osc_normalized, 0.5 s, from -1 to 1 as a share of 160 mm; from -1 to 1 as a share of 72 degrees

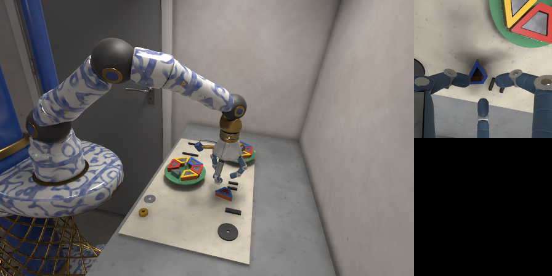R 577 117 77, -1 0 -100, 25 97 0, 42, tips 0 -29 133, 25 14 132, -25 15 133. Base. Camera 624 -524 561, -15 87 -47, 97 21 8

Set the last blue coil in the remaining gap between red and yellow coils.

[0.059, -0.030, -0.198, 0.000, 0.002, 0.018, 0.41, 0.000, 0.000, 0.000, 0.000, 0.000, 0.000, 0.000, 0.000, 0.000, 0.000, 0.000, 0.000]
